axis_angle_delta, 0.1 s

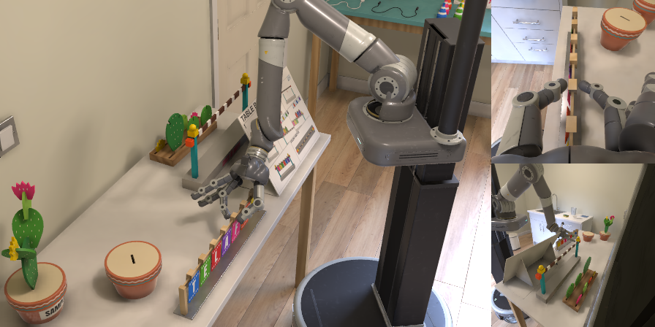R 538 180 910, 42 69 -59, 86 -52 0, 20, tips 0 -23 176, 30 124 158, 0 20 178, -30 122 159. Base. Camera 663 1531 2001, -9 -82 -56, -99 11 1

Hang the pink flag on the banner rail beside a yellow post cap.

position: 0.0 0.0 0.0; gripper: 1.4; thumb: 0.0 0.4 0.0; index: 0.0 0.0 0.0; middle: 0.0 -0.4 0.0; ring: 0.0 0.3 -0.2
base: 0.0 0.0 0.0
